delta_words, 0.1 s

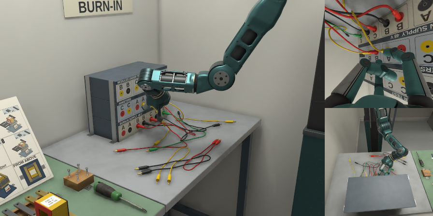R -47 454 1328, -23 54 81, -87 -48 7, 30, tips 0 30 106, 18 10 153, -17 10 153. Base. Camera 1441, 0 34 94, 100 1 0

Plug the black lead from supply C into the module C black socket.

R right 25 up 13 away 19 tipnear 3 cw 3 tipleft 3 close 1t500500500i499500500m500500499 B500500500
